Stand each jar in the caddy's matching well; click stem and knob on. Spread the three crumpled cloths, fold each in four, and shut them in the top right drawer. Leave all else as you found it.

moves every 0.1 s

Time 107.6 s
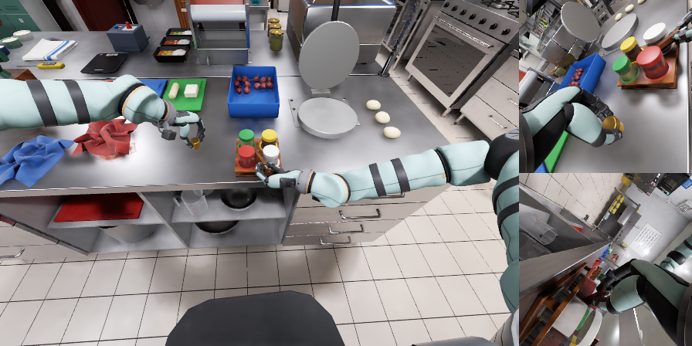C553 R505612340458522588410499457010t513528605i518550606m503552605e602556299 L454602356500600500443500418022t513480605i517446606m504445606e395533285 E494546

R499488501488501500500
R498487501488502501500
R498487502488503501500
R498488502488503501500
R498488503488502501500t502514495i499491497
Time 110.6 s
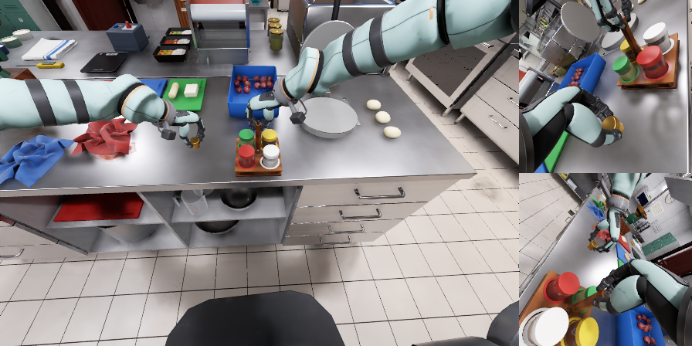C553 R500590358495599510406492534009t512529604i518549605m503552605e567507302 L454602356500600500443500418022t512481604i517446606m504445606e395533284 E494546

R498497506491506496500e477499502
R498497505494505497500e480500502
R499498504496504498500
R500498502497503499500
R500499500
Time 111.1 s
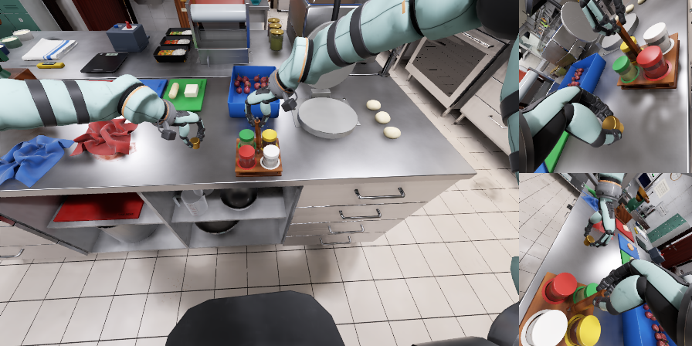C553 R499590360499600500409499542009t513529604i518549605m503552605e559507302 L454602356500600500443500418022t512481604i517446606m504445606e395533285 E494546

hold
hold
hold
Rt502516494i499489496m501492497
hold
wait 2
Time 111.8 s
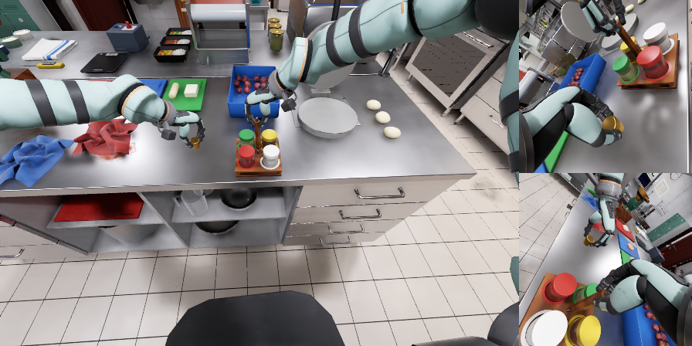C553 R499590360499600501409499542009t513529604i519549605m503552605e558507302 L454602356500600500443500418022t512481604i517446606m504445606e395533285 E494546

R502500498500500501500
R504501496500500503500
R504502496501500504500
R503503497501500503500
R502504498
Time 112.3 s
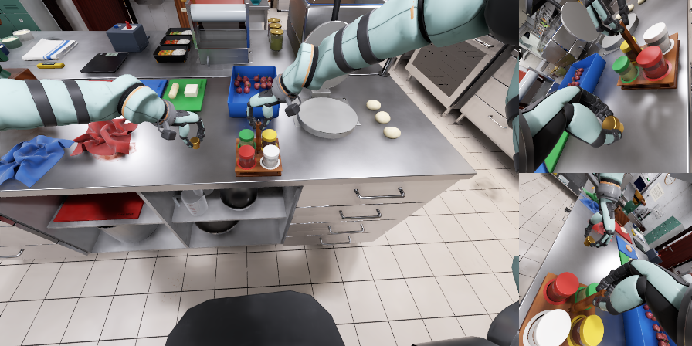C553 R500591359495600501409495542009t513529604i519549605m503552605e562508303 L454602356500600500443500418022t512481604i517446606m504445606e395533285 E494546

R501503499 Lt501488497
R500502499
R500502498
R500502498
R501502499
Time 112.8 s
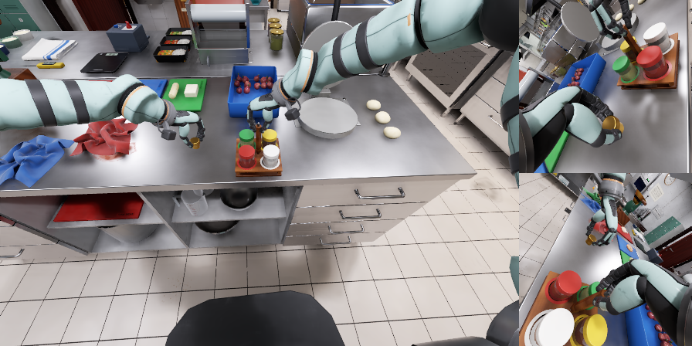C553 R500593359495600501409495541009t513529604i519549605m503552605e563510304 L454602356500600500443500418022t513480604i517446606m504445606e395533284 E494546

R501502499
R501502499
R500502498
R500501498
R501501499
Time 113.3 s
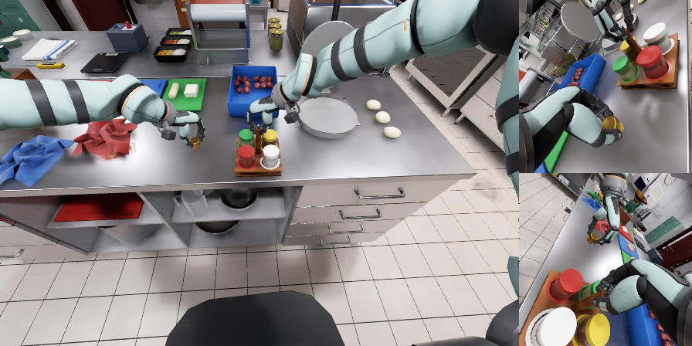C553 R500595359495600501409495541009t513529604i519549605m503552605e563511304 L454602356500600500443500418022t513480604i517446606m504445606e395533284 E494546

R501502499
R501502499
R501502498
hold
R501499500
